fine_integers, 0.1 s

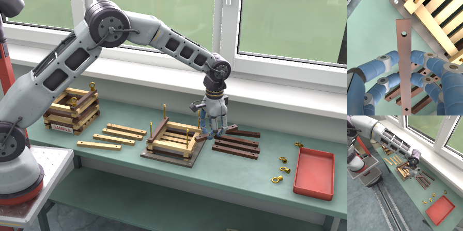R 888 323 824, 0 1 -100, -59 81 1, 12, tips 19 -14 146, 18 14 146, -18 14 145, -18 -14 145. Base. Camera 932 -828 1584, -13 85 -52, 99 16 0
88805,32253,82384,-9732,29785,141,1184,1864,-1387,14570,1842,1397,14555,-1842,1412,14506,-1842,-1389,14501,0,0,0

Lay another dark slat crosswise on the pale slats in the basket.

86206,32656,85184,-15006,27529,162,0,1861,413,13679,1842,-1207,13163,-1842,-994,13305,-1842,1017,13298,17,-5,0
